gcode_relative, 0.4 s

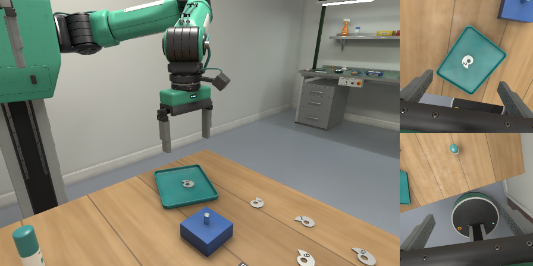R 578 5 316, 0 0 -100, 0 -100 0, 110. L 610 349 126, 1 0 -100, 17 -99 0, 110. Camera 1067 82 346, -78 51 -36, 55 83 0

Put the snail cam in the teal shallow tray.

M2
